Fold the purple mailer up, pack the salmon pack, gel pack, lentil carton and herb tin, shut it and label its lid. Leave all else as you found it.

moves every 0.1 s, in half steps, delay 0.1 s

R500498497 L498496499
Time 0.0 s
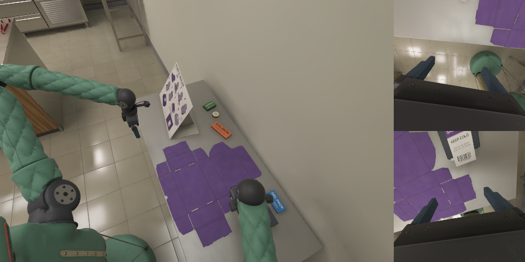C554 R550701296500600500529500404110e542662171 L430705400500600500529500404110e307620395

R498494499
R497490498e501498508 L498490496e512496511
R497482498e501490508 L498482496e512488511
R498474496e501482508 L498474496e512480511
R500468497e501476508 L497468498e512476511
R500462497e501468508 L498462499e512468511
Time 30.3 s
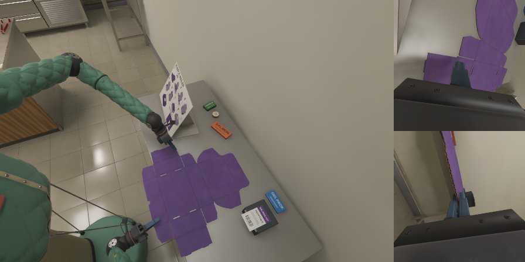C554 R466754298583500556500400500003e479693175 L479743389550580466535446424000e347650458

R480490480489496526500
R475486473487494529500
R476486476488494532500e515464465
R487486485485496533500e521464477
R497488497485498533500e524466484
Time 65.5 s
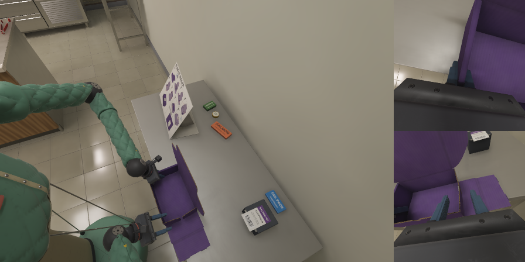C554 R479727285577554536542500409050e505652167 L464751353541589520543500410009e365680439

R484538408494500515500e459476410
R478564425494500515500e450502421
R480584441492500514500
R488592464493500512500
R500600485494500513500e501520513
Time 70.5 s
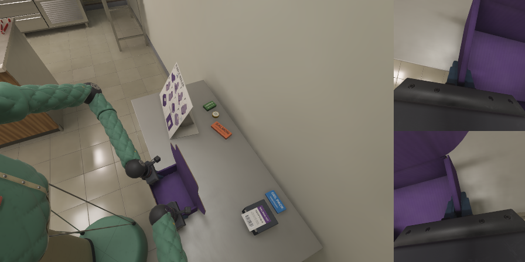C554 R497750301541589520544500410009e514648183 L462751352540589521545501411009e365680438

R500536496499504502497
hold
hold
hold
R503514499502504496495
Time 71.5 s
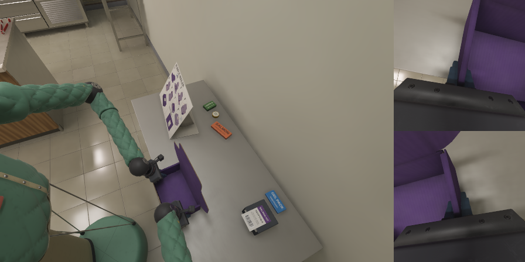C554 R504751304539590519543500410009e515646186 L470751356540589520543500410009e368679439

R561498529502508495500e509498530 L563502535
R556498527502508496500 L559502530501506498500
R535496515 L536500518
R514496504500506496519 L511500505501504498519
hold
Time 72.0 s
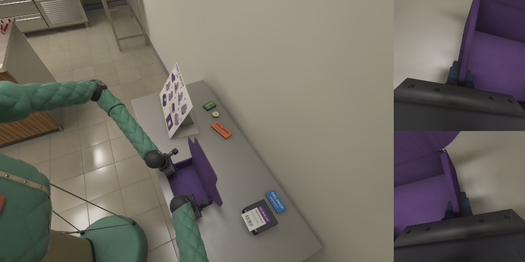C554 R516751310540590518540500408009e517645191 L484751363541589518540500408009e373676440

R501498498502504496500
R500500500 L496502498
R495494498 L494496499
R480460491 L479462493e500484511
R462422483 L463424486e494474519
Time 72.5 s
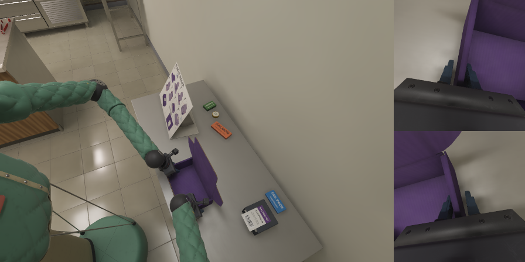C554 R516750310541590517538500408028e517644189 L482750363541589518539500408028e372675441

R454400480501498498500 L455404482e493470521
R455402478498494499540 L455406482500502500540e495470522
R475426478494484504540 L469424495501514507540
R496450479490472509540 L485442513503526512540
R511468481486466511540e509440484 L499462522502530516540
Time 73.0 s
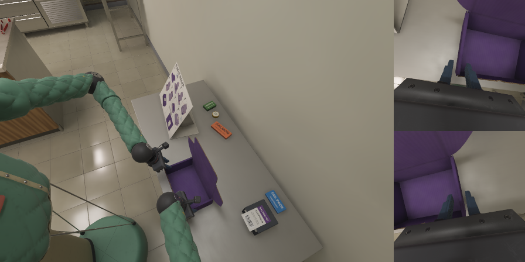C554 R507726304537591519549498413060e518631181 L473726361540591515529503404058e370664448

R514478482486466511520e508446491 L507476525502532516522
R516480483487466510500e506454492 L508480527502532516500
R514482482487466510500e506456496 L504480526502532516500
R515478480487466510500e507450499 L502478525502534516500
R513480481487466510500e506458501 L503480523502532516500
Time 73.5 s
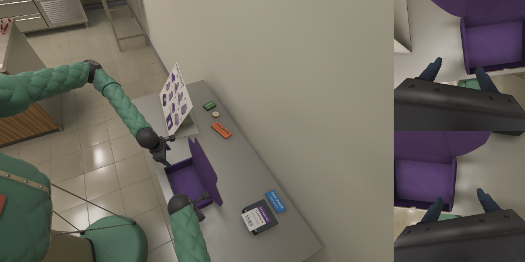C554 R511721300524596517573494432080e520617177 L474721367530595506501506400080e371652454

R514480484487466510500e506462501 L507480525502530516500
R514482482487466510500 L507480525502532516500
R516480483487468510500 L507482525502532516500
R514480482487466510500 L506482527502532516500
R513482481487466510500 L505480524502532516500
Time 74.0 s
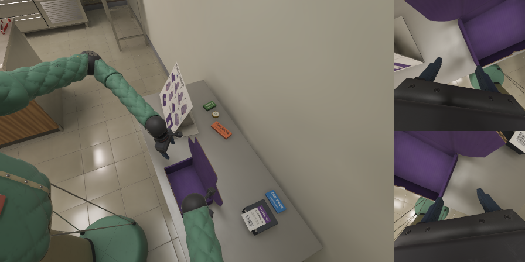C554 R516717296510599510591495460080e520607176 L476717374516599500470505405080e374643457

R514480482487466510500 L505480524502532516500
R514480482487466510500e508472521 L505480524504532517500
R514480484488468508500 L505482524502530514500
R507488490491480505500 L502486514500518509500e521486498
Le517492496
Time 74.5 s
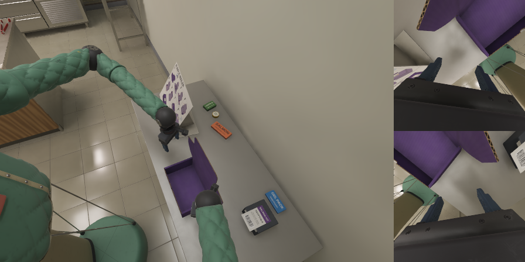C554 R520712292500600501599500490080e521600178 L478712381502600499444500417080e378637457

hold
hold
hold
hold
hold
R501498498 L497498501
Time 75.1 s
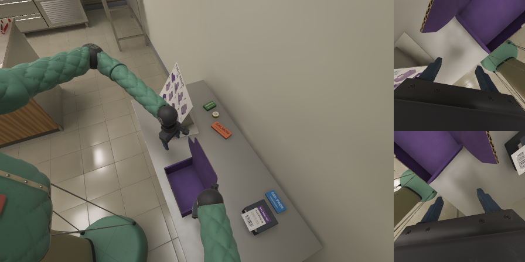C554 R520712291500600500600500491080e521600178 L478712381501600499443500418080e378637457

hold
hold
R496498498
hold
L496498498
R495498498 L495498498 B502500500
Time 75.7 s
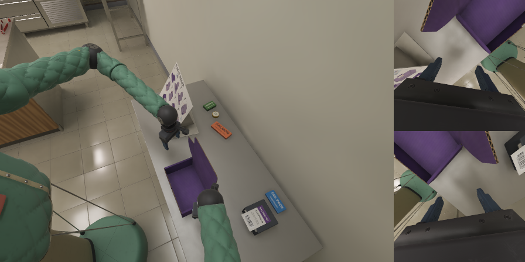C554 R520712291500600500600500491080e521600178 L478712382501600499443500418080e378637458

R491498496 L492498494 B503500500
R490498493 L492498494 B505500500
R486498492 L487498494 B507500501
R484498493 L484498493 B508500501
R480498491 L480498491 B510499500
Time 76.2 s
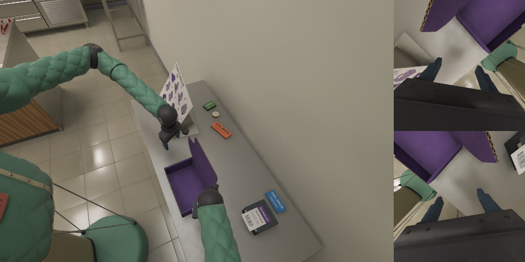C554 R520712291500600500600500491080e524600178 L478712382501600499443500418080e379637459

R478498490 L478496490 B511499500
R477498488 L477496488 B512500501
R472498485 L475498487 B513500501
R471498487 L473498488500502500500 B514500500
R469498486 L471498487 B515499500
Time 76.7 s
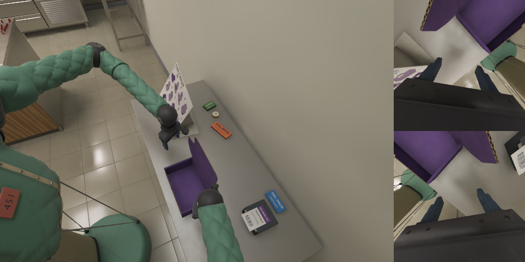C554 R520712291500600500600500491080e529601178 L478712382501600499443500418080e381638462

R471498487500502500500 L471498487 B516499501
R470498484e500500500 L470498484 B516500501
R467496485 L470498484 B517500501
R469496486 L470498484 B517499501
R469500486 L469498486 B516499501
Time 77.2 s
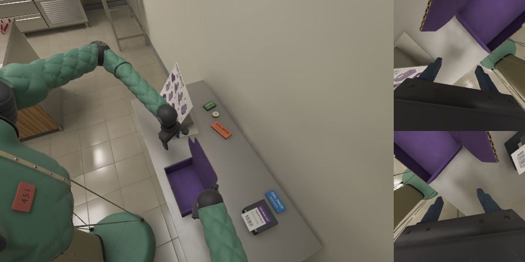C554 R520712291500600500600500491080e537601179 L478712382501600499443500418080e385638467

R470500484 L469496486 B515500501
R468498483 L469496486e500496500 B515500500
R471496487 L473498488 B515500500
R473496488 L475498487 B514500501
R478498490 L478500490 B512499501
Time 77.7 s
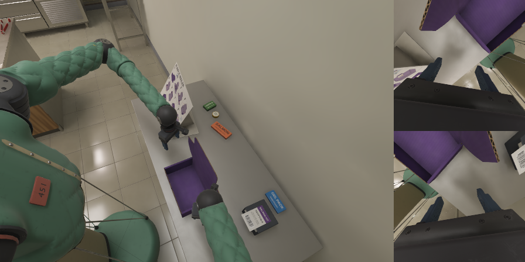C554 R520712291500600500600500491080e543603180 L478712382501600499443500418080e389638471

R478498490 L478498490 B511499500
R479498488e501500503 L479496488 B510500500
R481498489e502498501 L483496490 B509500501
R485498493 L485498493 B508500501
R489498495 L489500495 B506500500
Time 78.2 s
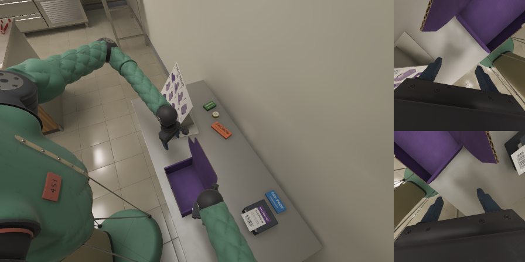C554 R520712291500600500600500491080e548603181 L478712382501600499443500418080e392638473

R493496497 L493498497 B504500500
R493498497
L495496498
hold
L498498499
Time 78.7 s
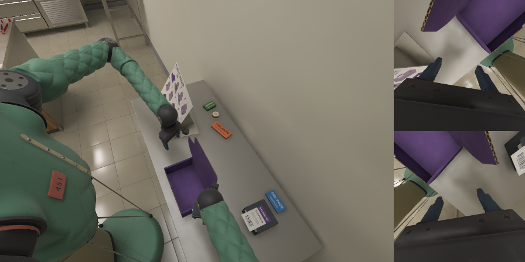C554 R520712291500600500600500491080e548603181 L478712382501600499443500418080e392638473

hold
hold
hold
hold
hold
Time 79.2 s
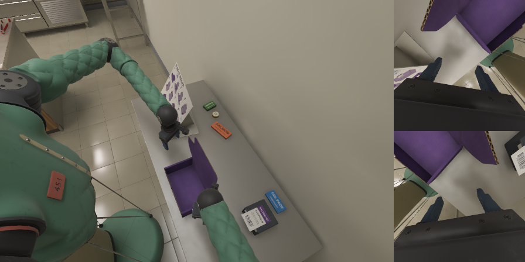C554 R520712291500600500600500491080e549603181 L478712382501600499443500418080e392638473

R543498502500494500505 L530486531500504500508
R589498507500486500500 L561474563500506500500
R610496510500484500500e505480509 L577470577500506500500
R607496511500484500500e508482517 L578472575500506500500
R603498514500484500500e510490522 L580478571500508500500
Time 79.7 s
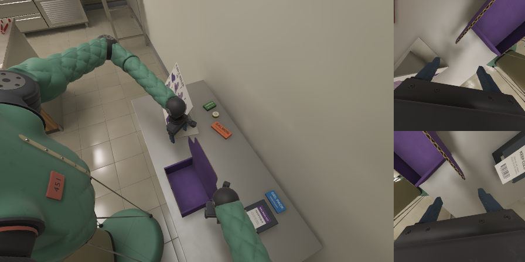C554 R539712293500600500600500501085e549599182 L491707395501600499440500420088e394633474

R601500515501486498500e512498527 L582484566502508501500
R601502519501486498500e516502538 L586490563503508499500
R599506525501484498500e520506548 L589498560501506498500
R598510531501484498500e523508556 L590508558501506498500
R595512532501484498500e521516560 L590514554503508499500e543508489
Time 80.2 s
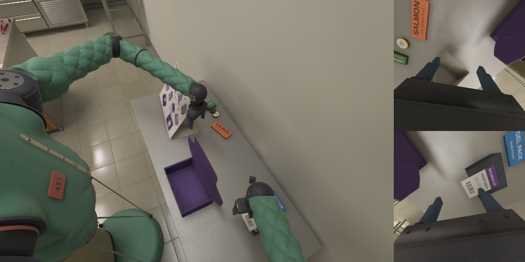C554 R570714301500600500599500517085e552599190 L517706415500600499434499425088e405632473

R595514537501484498500e522520567 L591518550503508499500e575508475
R595516539501486498500e522524573 L592522548502506501500
R592518539500486500500e520530577 L591526546500506500500
R589516541501484498500e519534583 L588528544501508498500
R591516541501484498500e517536584 L575544538503506499500
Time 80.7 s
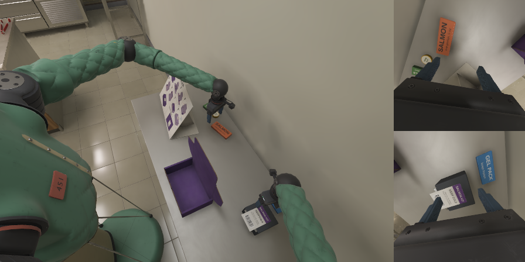C554 R597720312499600500595501532085e557603207 L543713430500600499429499430088e423633466

R586520537501486498500e515546588 L551558528503504499500
R575536534501488498500e509554586 L526540514
R555546525501490498500 L507508503
R525538512
hold
